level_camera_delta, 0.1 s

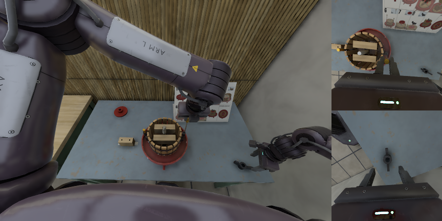R 453 612 148, 0 100 0, 38 0 92, 66. L 102 417 288, 0 96 26, 100 0 1, 14. Base. Camera 733, 0 78 62, 100 0 0

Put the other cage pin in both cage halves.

R500500500 L500502500501500500487
